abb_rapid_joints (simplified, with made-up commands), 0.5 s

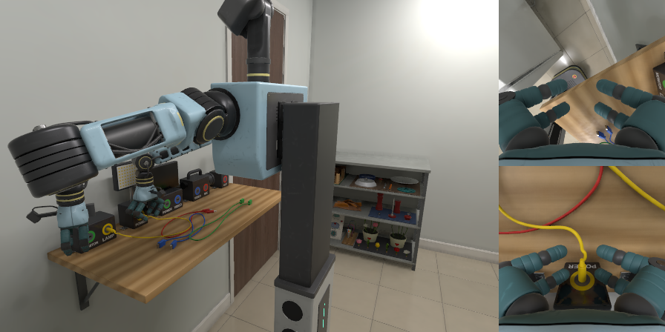R joints 72 0 -98 60 -102 74 152, 489 38 35, 0 0 -100, -2 100 0, 34, tips 19 -25 110, 19 25 109, -19 25 109, -19 -25 109. L joints 29 79 -49 117 -107 78 3, 379 355 87, -1 0 -100, 85 -53 0, 33, tips 19 25 109, 19 -25 109, -19 -24 109, -19 25 109. Torso joints 846. Base. Camera -341 734 472, 49 -85 -22, -87 -50 0
T_ROB_R: MoveAbsJ [71.9,0.2,-98.2,60.1,-102.4,73.9,151.7], v10, fine, tool0;
T_ROB_R: g_MoveTo 33.6;
T_ROB_R: Set_thumb [18.6,-24.8,109.6];
T_ROB_R: Set_index [18.6,25.0,109.4];
T_ROB_R: Set_middle [-18.6,25.1,109.4];
T_ROB_R: Set_ring [-18.6,-25.1,109.3];
T_ROB_L: MoveAbsJ [29.4,79.4,-48.6,116.5,-106.7,77.9,3.1], v10, fine, tool0;
T_ROB_L: g_MoveTo 33.2;
T_ROB_L: Set_thumb [18.6,24.6,109.3];
T_ROB_L: Set_index [18.6,-24.7,108.9];
T_ROB_L: Set_middle [-18.6,-24.2,109.3];
T_ROB_L: Set_ring [-18.6,25.1,109.4];
Set_torso [846.0];
Set_base [0.0,0.0,0.0];

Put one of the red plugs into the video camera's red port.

T_ROB_R: MoveAbsJ [75.9,11.9,-98.2,86.6,-103.6,78.2,165.8], v300, fine, tool0;
T_ROB_R: g_MoveTo 33.0;
T_ROB_R: Set_thumb [18.6,-24.6,109.7];
T_ROB_R: Set_index [18.6,24.9,109.3];
T_ROB_R: Set_middle [-18.6,25.0,109.4];
T_ROB_R: Set_ring [-18.6,-26.1,109.3];
T_ROB_L: MoveAbsJ [29.4,79.3,-48.6,116.6,-106.8,78.0,3.2], v10, fine, tool0;
T_ROB_L: g_MoveTo 33.8;
T_ROB_L: Set_thumb [18.6,24.6,109.2];
T_ROB_L: Set_index [18.6,-25.1,109.0];
T_ROB_L: Set_middle [-18.6,-24.1,109.3];
T_ROB_L: Set_ring [-18.6,25.3,109.5];
